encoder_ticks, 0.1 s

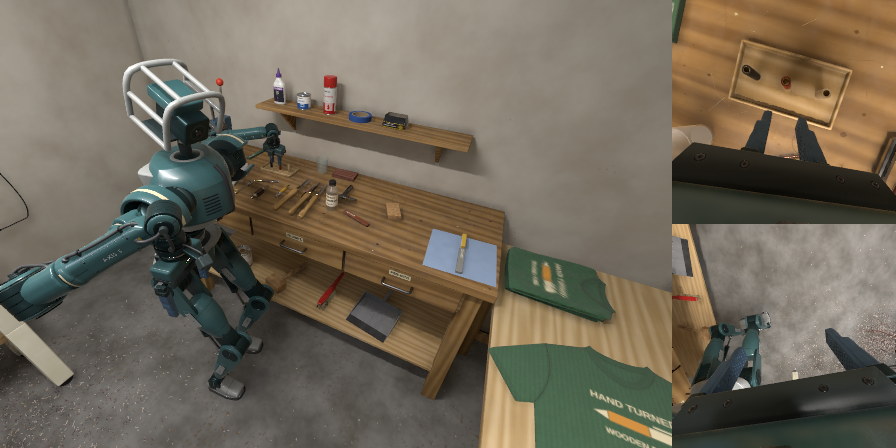R joints 51 97 -17 124 114 -115 35, 269 -398 260, 0 0 -100, 0 -100 0, 110. L joints 100 144 -95 114 -116 89 49, 42 661 80, -9 32 -94, 98 -15 -15, 34. Torso joints 405. Base. Camera 692 -805 836, -16 79 -59, 97 23 5
2627,3150,1850,3455,3345,742,2445,110,3188,3691,969,3343,729,3066,2605,34,405,0,0,2048

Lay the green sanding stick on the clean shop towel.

2635,3148,1843,3454,3343,740,2445,110,3055,3713,955,3312,781,2950,2583,34,405,0,0,2048
